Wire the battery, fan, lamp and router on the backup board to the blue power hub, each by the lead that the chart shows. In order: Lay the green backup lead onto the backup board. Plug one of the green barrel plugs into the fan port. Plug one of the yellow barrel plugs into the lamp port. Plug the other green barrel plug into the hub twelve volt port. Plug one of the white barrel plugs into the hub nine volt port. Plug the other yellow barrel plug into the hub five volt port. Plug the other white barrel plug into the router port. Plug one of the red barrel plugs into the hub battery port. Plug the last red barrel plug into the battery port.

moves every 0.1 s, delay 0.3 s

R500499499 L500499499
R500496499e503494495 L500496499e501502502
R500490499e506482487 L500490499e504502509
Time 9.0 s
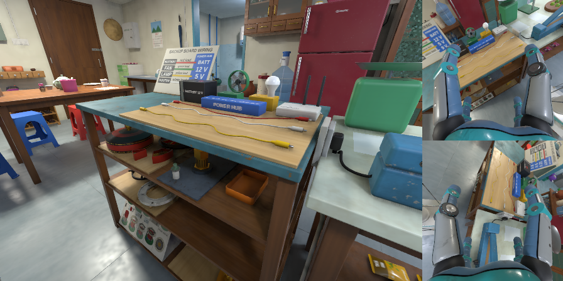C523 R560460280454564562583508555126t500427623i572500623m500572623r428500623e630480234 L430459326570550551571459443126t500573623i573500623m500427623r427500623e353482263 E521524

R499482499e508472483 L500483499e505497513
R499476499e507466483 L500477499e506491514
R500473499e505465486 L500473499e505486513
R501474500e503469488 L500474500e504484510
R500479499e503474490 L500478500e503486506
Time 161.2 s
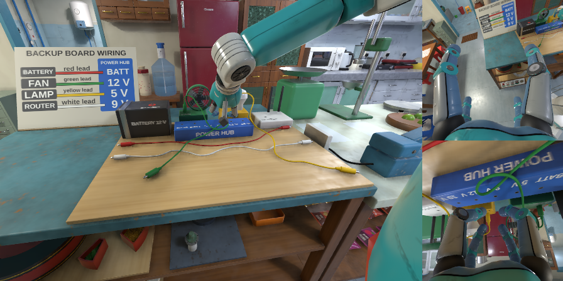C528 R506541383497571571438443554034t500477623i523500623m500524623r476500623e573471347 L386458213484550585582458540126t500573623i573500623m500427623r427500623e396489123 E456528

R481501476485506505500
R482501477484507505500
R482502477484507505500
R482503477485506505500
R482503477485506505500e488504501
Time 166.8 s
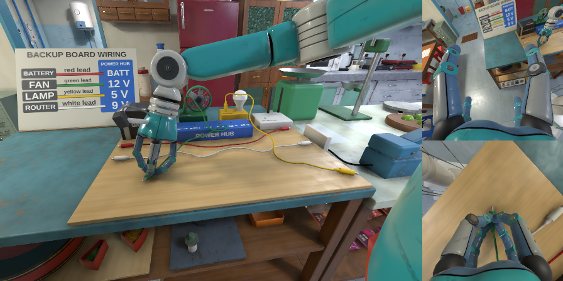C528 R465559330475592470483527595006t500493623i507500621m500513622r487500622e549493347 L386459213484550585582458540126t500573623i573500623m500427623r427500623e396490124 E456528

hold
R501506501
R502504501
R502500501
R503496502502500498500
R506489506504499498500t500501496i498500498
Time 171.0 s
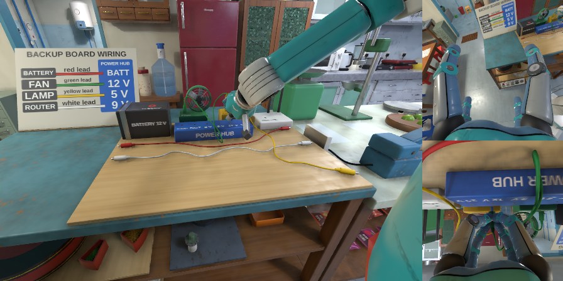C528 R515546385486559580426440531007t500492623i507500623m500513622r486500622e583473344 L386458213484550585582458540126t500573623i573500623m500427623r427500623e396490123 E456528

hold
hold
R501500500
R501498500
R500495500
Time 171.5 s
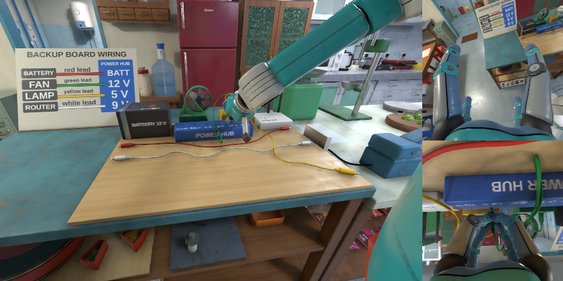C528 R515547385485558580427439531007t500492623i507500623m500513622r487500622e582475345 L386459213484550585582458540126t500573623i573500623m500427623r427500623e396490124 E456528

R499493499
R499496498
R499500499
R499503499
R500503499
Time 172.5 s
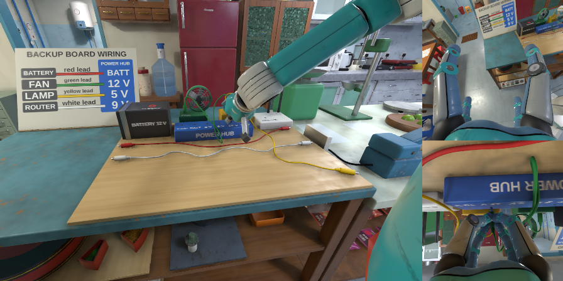C528 R514547384485559580427440531007t500492623i507500623m500513622r487500622e582475345 L386458213484550585582458540126t500573623i573500623m500427623r427500623e396490123 E456528

R501505500499500501500
R501509500499500503500
R501511500
R501512501498500501500
R501511501
Ri499500499
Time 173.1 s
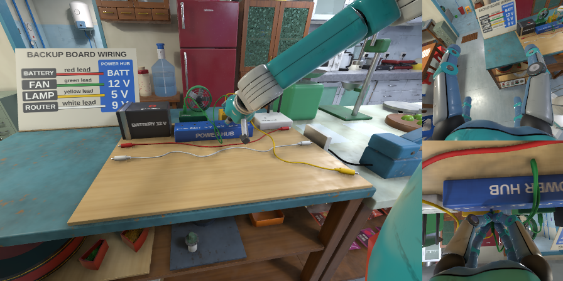C528 R514549384484558580428438531007t500492623i506500623m500513622r486500622e582476345 L386459213484550585582458540126t500573623i573500623m500427623r427500623e396490124 E456528

Ri498500499
Rt500504498i497500498
R501504500t500506497i498500499
R501500500t500508496
R500498500t500510495
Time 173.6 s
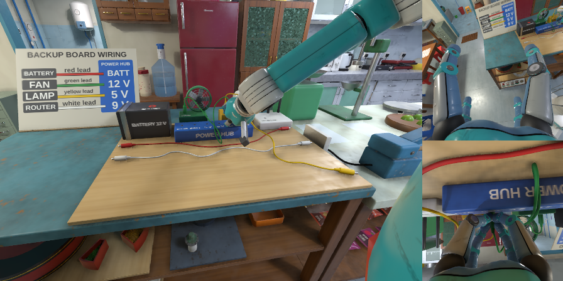C528 R514550385484558580429437531007t500492623i507500623m500513622r486500622e582477345 L386459213484550585582458540126t500573623i573500623m500427623r427500623e396490124 E456528

R500497500
R500496500
hold
R500497500501500501500
hold
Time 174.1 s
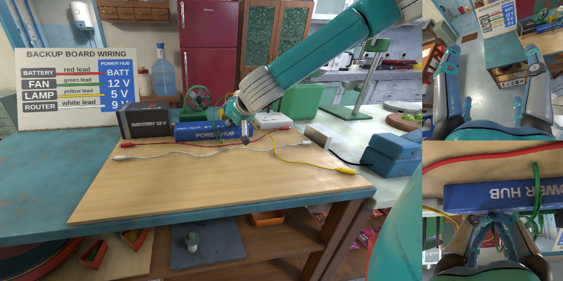C528 R514550384484559579428438532006t500493623i507500623m500513622r486500622e583476344 L386458213484550585582458540126t500573623i573500623m500427623r427500623e396489123 E456528

Rt500502499i498500499
Rm500472479r528500479
Rt500501500i499500500m500489495r511500495
R500497500t500500499i501500500m500501500r499500500
Rt500498500i502500500m500502500r498500500
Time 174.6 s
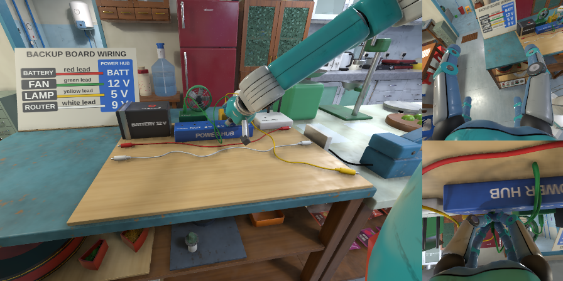C528 R514550384484559579429438532006t500493623i507500623m500513622r486500622e583476344 L386458213484550585582458540126t500573623i573500623m500427623r427500623e396489123 E456528

Rt500497499i504500499m500503499r497500499
Rt500496500i505500500m500504500r497500500
Rt500485500i514500500m500514500r487500500
Rt500487500m500516501r484500501
Rm500510501r489500501
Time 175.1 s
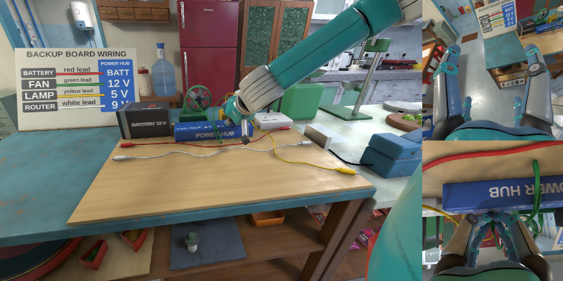C528 R514549384483559579429437532011t500491623i509500623m500515622r483500622e583476344 L386458213484550585582458540126t500573623i573500623m500427623r427500623e396490123 E456528

Rm500501501r498500501
Rt500496500i503500500m500495500r505500500
R501499499t500495501m500495500r506500500
R501499498
R501498497t500495502
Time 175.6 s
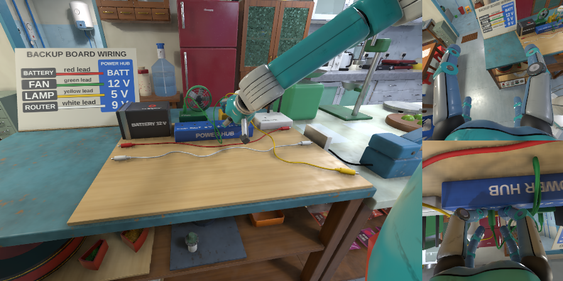C528 R514549385483559579429437532036t500479622i522500623m500528623r470500623e583476344 L386459213484550585582458540126t500573623i573500623m500427623r427500623e396490123 E456528

R501498496t500495502
R501497493
R502497490
R503495485
R503494481e500496500
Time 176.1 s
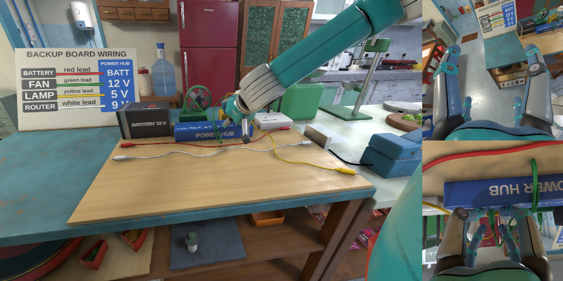C528 R514548384483559579429437532033t500477623i524500623m500524623r476500623e583475344 L386458213484550585582458540126t500573623i573500623m500427623r427500623e396490123 E456528

R503491479t500501500
R503490478t500502499
R503492481t500503499
R502494487
R501496494
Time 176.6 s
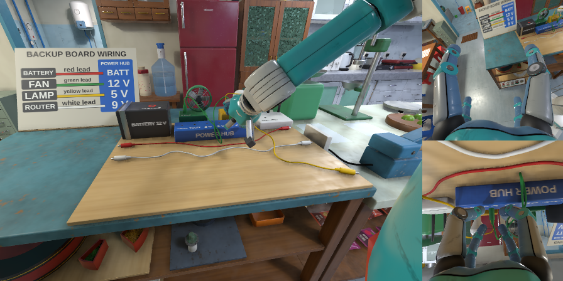C528 R516546375483559579429437532037t500473624i524500623m500524623r476500623e584474344 L386458213484550585582458540126t500573623i573500623m500427623r427500623e396489123 E456528

hold
hold
R498499499499501501500
R494499498497503502500
R488499497495506503500
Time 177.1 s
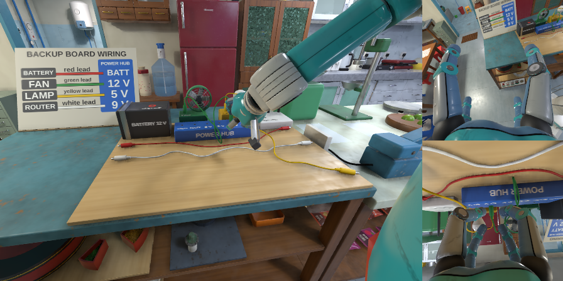C528 R517543369483559579429437532034t500476623i524500623m500524623r476500623e585473343 L386458213484550585582458540126t500573623i573500623m500427623r427500623e396489123 E456528

R483499495493508505500
R479499494491510507500
R477498494489511508500
R475499493489512508500
R475499493489512508500
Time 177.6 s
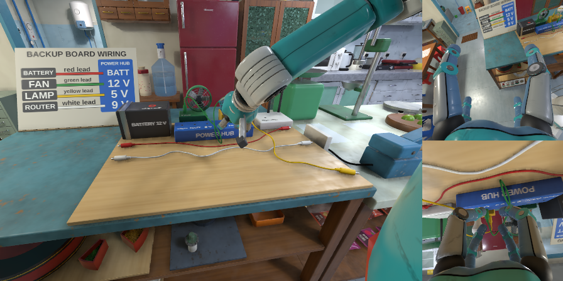C528 R511544367487565575437437544034t500476623i524500623m500524623r476500623e581475345 L386458213484550585582458540126t500573623i573500623m500427623r427500623e396489123 E456528

R475499493489512508500
R476500493489512508500e478505503
R476500493489512508500e479503503
R475500493488512508500
R475501493488512508500
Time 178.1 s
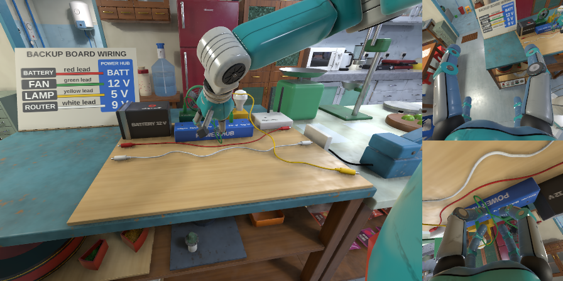C528 R497544363492578562459441569034t500476623i524500623m500524623r476500623e570479348 L386458213484550585582458540126t500573623i573500623m500427623r427500623e396490123 E456528

R476500494489512508500
R476501494489512508500
R476501494489512508500
R476501493489512508500
R476502493489512508500
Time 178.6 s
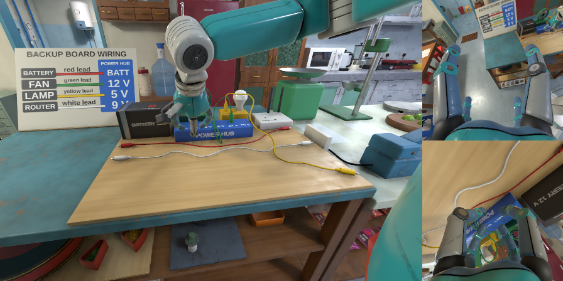C528 R484545359493589545485454588034t500476623i524500623m500524623r476500623e559482349 L386459213484550585582458540126t500573623i573500623m500427623r427500623e396490123 E456528

R476502493489512508500
R477502493489512508500
R477503494489512508500
R477503494490512508500
R476503493490512508500
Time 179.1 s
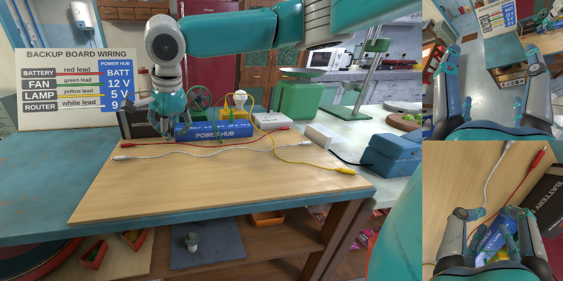C528 R470547355488595528512474596034t500476623i524500623m500524623r476500623e550487348 L386459213484550585582458540126t500573623i573500623m500427623r427500623e396490123 E456528

R476503493489512508500
R476503493489512508500e487509495
R477503493489512508500e488508495
R477504493489512508500e489508495
R477505494489511508500e489511494
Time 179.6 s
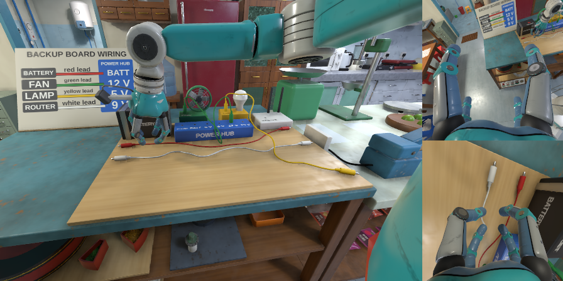C528 R457550351478597511536497593034t500476623i524500623m500524623r476500623e542493345 L386459213484550585582458540126t500573623i573500623m500427623r427500623e396490123 E456528

R479503494491510508500
R483503495492509506500
R488502496494507504500
R493501497497504503500
hold
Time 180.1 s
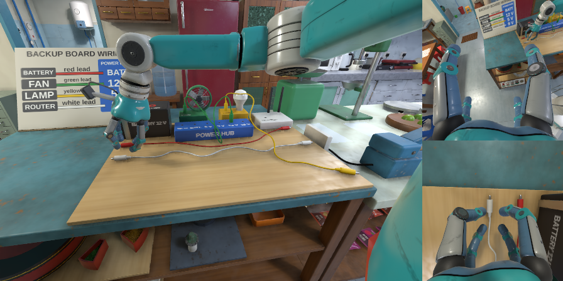C528 R444552348466594498554521582034t500476623i524500623m500524623r476500623e536498342 L386458213484550585582458540126t500573623i573500623m500427623r427500623e396489123 E456528

hold
R500498500500500500500
hold
hold
R500501499500499500500
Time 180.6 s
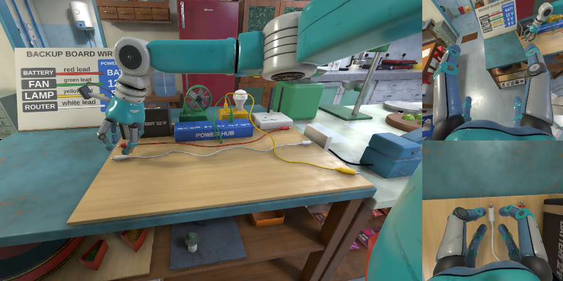C528 R441553347462593496557527578034t500476623i524500623m500524623r476500623e534500341 L386458213484550585582458540126t500573623i573500623m500427623r427500623e396489123 E456528

R498504498500498500500
R497508497500498500500
R497510498500498500500
R499510498500498501500
R500508499
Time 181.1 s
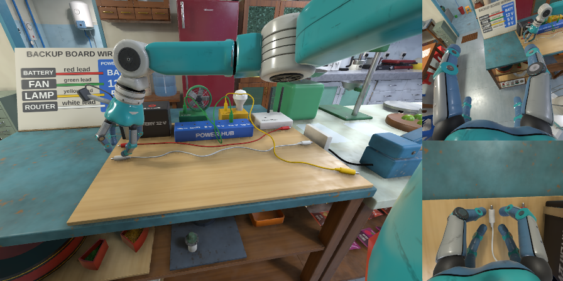C528 R440554346462593495556527579034t500476623i524500623m500524623r476500623e533501341 L386458213484550585582458540126t500573623i573500623m500427623r427500623e396489123 E456528

R501505500
R500502500
R500500499
hold
hold
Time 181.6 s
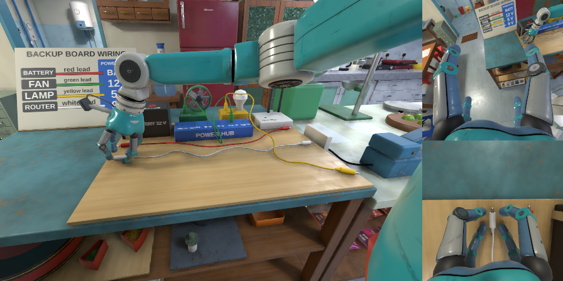C528 R440559346462592494554527580034t500476623i524500623m500524623r476500623e532503339 L386458213484550585582458540126t500573623i573500623m500427623r427500623e396489123 E456528

R500501500
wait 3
Rt500508500i492500500m500493500r507500500
Rt500512500i489500500m500489500r511500500
Rt500512500i488500500m500489500r511500500
R500500499t500504499i495500499m500495499r505500499
Rt500508494i485500491m500485491r515500491
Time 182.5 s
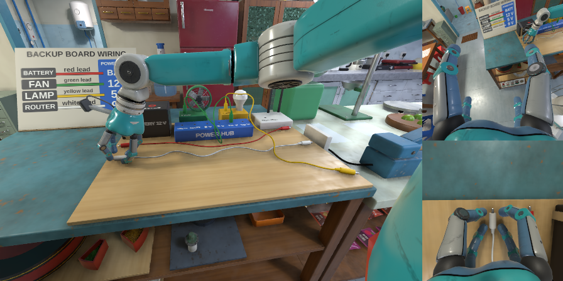C528 R439559346462592494554527580027t500480623i521500623m500521623r479500623e532504339 L386458213484550585582458540126t500573623i573500623m500427623r427500623e396489123 E456528

Rt500517487i474500480m500471479r528500479
Rt500523481i468500470m500464468r536500468
Rt500518486i473500476
Ri476500480m500467472r535500470
Rt500514489r534500471
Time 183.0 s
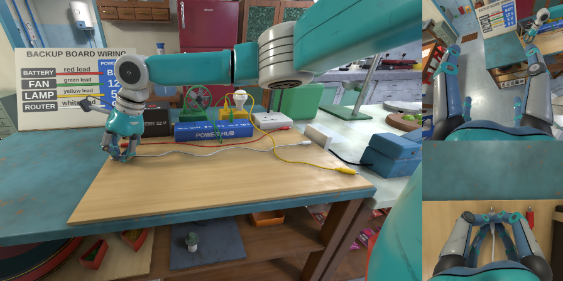C528 R439559346461592494554528580006t500494618i506500617m500513622r486500622e532504339 L386458213484550585582458540126t500573623i573500623m500427623r427500623e396489123 E456528

hold
R501500500
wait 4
Rt500501504i495500501
hold
Rt500501504i496500501
Rt500501502i493500500m500467471
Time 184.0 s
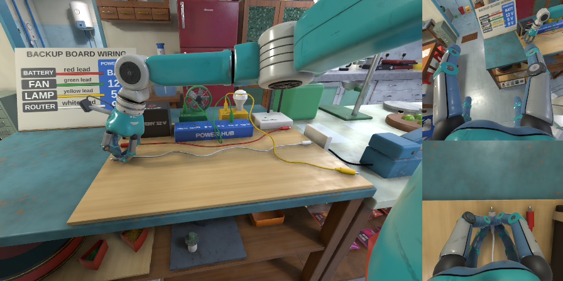C528 R439559346461592494554528580004t500495617i505500616m500513621r486500621e532504339 L386458213484550585582458540126t500573623i573500623m500427623r427500623e396489123 E456528

Rt500503502
Rt500505501i492500499
hold
Rt500503498i498500501
R502505500500500498500t500504495i496500500
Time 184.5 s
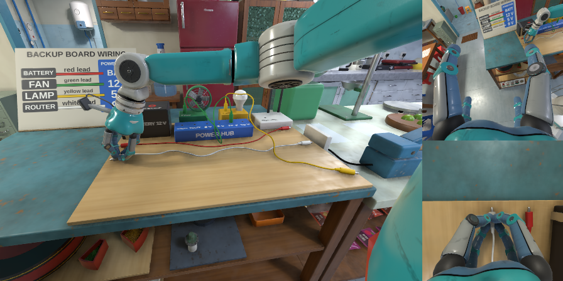C528 R439558346461592494553528580006t500493624i506500621m500513622r486500622e532504339 L386458213484550585582458540126t500573623i573500623m500427623r427500623e396489123 E456528

Rt500503494i495500499
Rt500505492i492500497
Rt500507492i489500495
Rt500508494i487500492
hold
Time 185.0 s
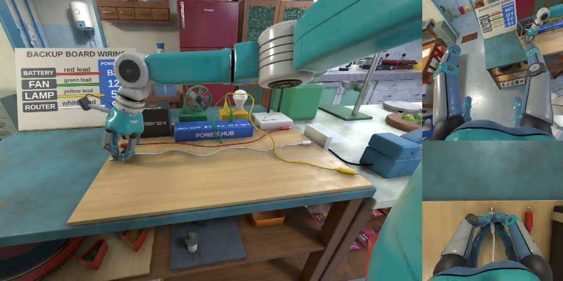C528 R439559346461592494554528580006t500493622i509500624m500513622r486500622e532503339 L386458213484550585582458540126t500573623i573500623m500427623r427500623e396489123 E456528

hold
R502501499t500502504i494500496
R502498499t500509501i491500494
R502494500t500510500i489500494
R504489503502498498500t500511499i494500497
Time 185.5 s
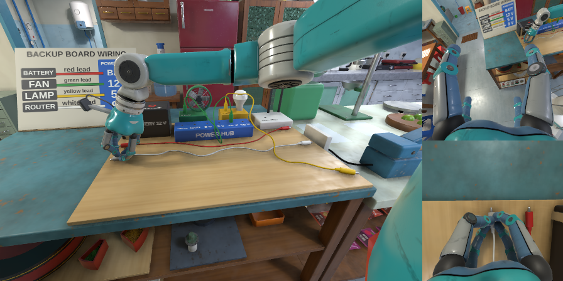C528 R439559346461592494554527580003t500496618i509500624m500513622r486500622e532504339 L386458213484550585582458540126t500573623i573500623m500427623r427500623e396489123 E456528

R506482504504496498500t500504500i495500498m500466470r533500471
R510478505506493497500t500500499i496500498
R514477506509490496500
R517477508511488495500
R519478510511488495500t500495500
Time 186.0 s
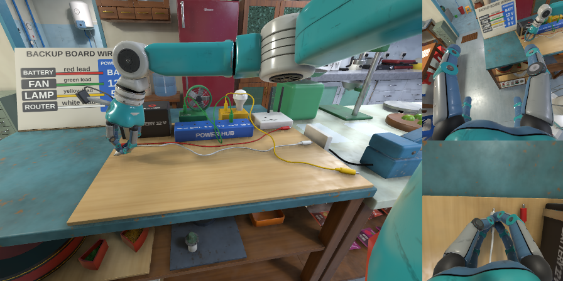C528 R441553347464593496551523583002t500499623i510500624m500514622r487500622e533501341 L386458213484550585582458540126t500573623i573500623m500427623r427500623e396489123 E456528

R520479510511487495500t500493500
R520481509511487494500t500491501e512482507
R519482510512487494500t500495501m500467471e512480507
R519483510512486495500t500501501i494500497
R520485509511487494500t500504500i491500495
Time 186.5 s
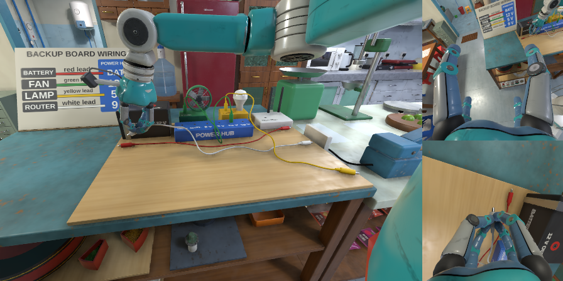C528 R451542352472596508531501595005t500494621i509500624m500513622r487500622e538492345 L386458213484550585582458540126t500573623i573500623m500427623r427500623e396489123 E456528

R520486509511487494500
R520487510512487495500
R520488510512487495500t500502499i496500498
R520489510512487494500i493500497
R519491509511487494500i491500496
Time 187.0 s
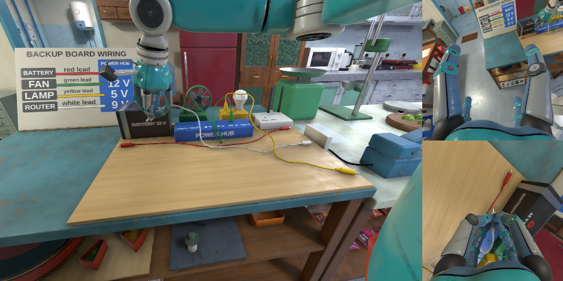C528 R462535358478595523505477597007t500492623i508500623m500513622r487500622e546484348 L386458213484550585582458540126t500573623i573500623m500427623r427500623e396489123 E456528

R520492509511487495500i488500495
R520493510512487495500i487500494
R520495510512487495500i486500493
R520496509512486494500
R521497509512486494500
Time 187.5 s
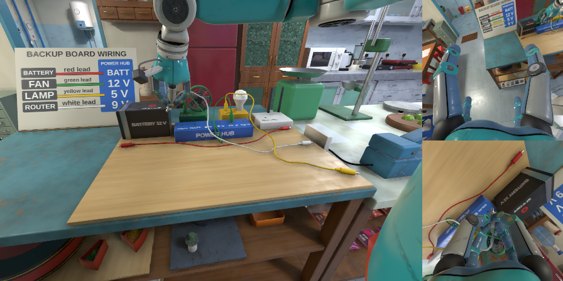C528 R473530364479590539479457588007t500493623i507500624m500513622r487500622e555478349 L386458213484550585582458540126t500573623i573500623m500427623r427500623e396489123 E456528

R520498510511487495500
R520500510511487495500
R520501510512487495500
R521502510512487494500
R521503510512487494500e521491495
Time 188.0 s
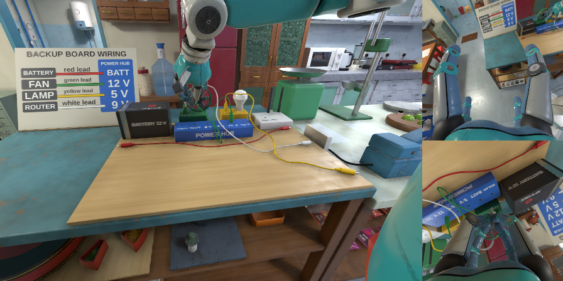C528 R483529370476582552453443568007t500492623i507500624m500513622r487500622e567474349 L386458213484550585582458540126t500573623i573500623m500427623r427500623e396489123 E456528

R520505510512487495500
R520506509512487495500
R521507510512487495500
R521508510511487495500
R520509509511488495500
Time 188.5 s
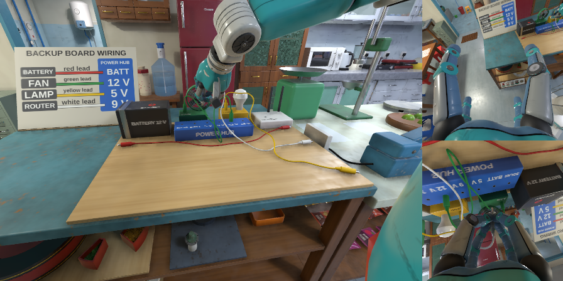C528 R494530376469571563434436539007t500492623i507500624m500513622r487500622e579470346 L386458213484550585582458540126t500573623i573500623m500427623r427500623e396489123 E456528

R517511508510489495500
R513512506507491496500
R509514504505494498500
R505514502503497499500
R502513501
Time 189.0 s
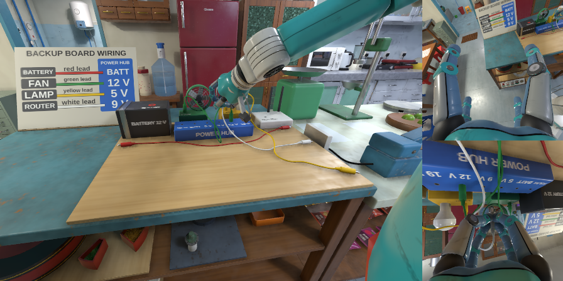C528 R504536382460561568422438510007t500492623i507500624m500513622r487500622e589469342 L386458213484550585582458540126t500573623i573500623m500427623r427500623e396489123 E456528

R501510500
R500506500
hold
R500500499
hold
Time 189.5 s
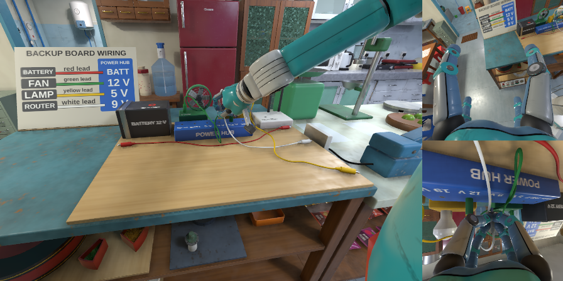C528 R506543383458559569421439504007t500492623i507500624m500513622r486500622e590473341 L386458213484550585582458540126t500573623i573500623m500427623r427500623e396489123 E456528

hold
hold
R501500501
R501502501
R501504501501500499500
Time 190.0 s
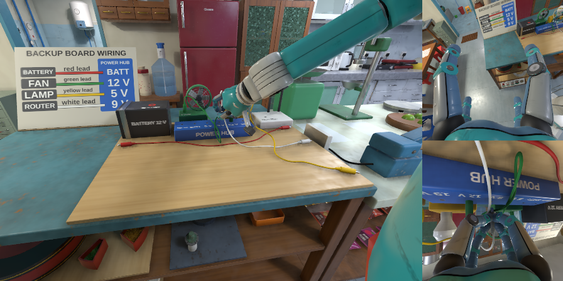C528 R506544382458559569421439504007t500492623i507500624m500513622r486500622e590474341 L386458213484550585582458540126t500573623i573500623m500427623r427500623e396489123 E456528

R501505501
R501506501
R501506500
R500504499
R501503499i498500498
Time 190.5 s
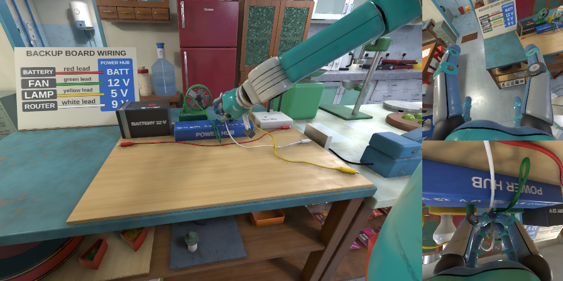C528 R506546383459559569421439504007t500492623i507500624m500513622r486500622e589475341 L386458213484550585582458540126t500573623i573500623m500427623r427500623e396489123 E456528

R501503501i498500497
hold
Ri496500496
Rt500502500i497500498
Ri497500500
